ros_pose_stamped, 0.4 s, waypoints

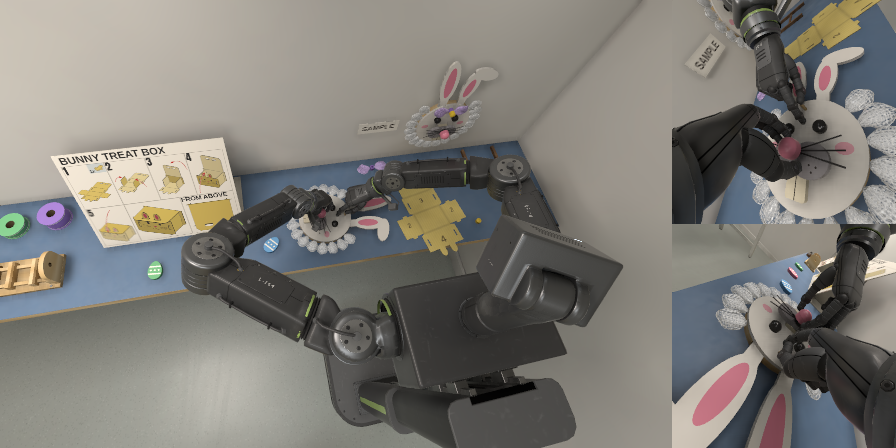R 479 78 23, 0 4 -100, 6 100 4, 0, tips 28 66 79, 24 92 102, 5 34 54, -9 31 49, -19 31 46. L 472 188 56, -1 3 -100, -57 82 3, 32, tips 13 -17 105, 20 -62 106, 5 -62 105, -8 -34 55, -18 -33 49. Base. Camera 20 296 1019, 39 -14 -91, -20 -98 7
right_pose: {position: {x: 0.4794, y: 0.0784, z: 0.0227}, orientation: {x: -0.028, y: -0.999, z: -0.019, w: 0.001}}
right_gripper: {position: 0.0000}
right_thumb: {thumb_x: 0.0278, thumb_y: 0.0656, thumb_z: 0.0790}
right_index: {index_x: 0.0240, index_y: 0.0924, index_z: 0.1019}
right_middle: {middle_x: 0.0046, middle_y: 0.0336, middle_z: 0.0538}
right_ring: {ring_x: -0.0087, ring_y: 0.0314, ring_z: 0.0494}
right_little: {little_x: -0.0187, little_y: 0.0313, little_z: 0.0456}
left_pose: {position: {x: 0.4723, y: 0.1883, z: 0.0563}, orientation: {x: 0.298, y: -0.954, z: -0.014, w: 0.002}}
left_gripper: {position: 0.0322}
left_thumb: {thumb_x: 0.0129, thumb_y: -0.0170, thumb_z: 0.1045}
left_index: {index_x: 0.0199, index_y: -0.0620, index_z: 0.1055}
left_middle: {middle_x: 0.0049, middle_y: -0.0617, middle_z: 0.1055}
left_ring: {ring_x: -0.0080, ring_y: -0.0338, ring_z: 0.0549}
left_little: {little_x: -0.0177, little_y: -0.0325, little_z: 0.0491}
base: {forward: 0.0000, left: 0.0000, turn_left: 0.000}

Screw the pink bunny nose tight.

right_pose: {position: {x: 0.4795, y: 0.0771, z: 0.0155}, orientation: {x: -0.027, y: -1.000, z: -0.002, w: 0.000}}
right_thumb: {thumb_x: 0.0279, thumb_y: 0.0656, thumb_z: 0.0790}
right_index: {index_x: 0.0225, index_y: 0.0804, index_z: 0.1052}
right_middle: {middle_x: 0.0049, middle_y: 0.0337, middle_z: 0.0544}
right_ring: {ring_x: -0.0088, ring_y: 0.0314, ring_z: 0.0494}
right_little: {little_x: -0.0185, little_y: 0.0314, little_z: 0.0455}
left_pose: {position: {x: 0.4737, y: 0.1856, z: 0.0582}, orientation: {x: 0.697, y: -0.717, z: -0.002, w: 0.001}}
left_gripper: {position: 0.0324}
left_thumb: {thumb_x: 0.0133, thumb_y: -0.0169, thumb_z: 0.1045}
left_middle: {middle_x: 0.0049, middle_y: -0.0611, middle_z: 0.1054}
left_ring: {ring_x: -0.0081, ring_y: -0.0339, ring_z: 0.0551}
left_little: {little_x: -0.0176, little_y: -0.0326, little_z: 0.0496}
base: {forward: 0.0000, left: -0.0002, turn_left: 0.000}
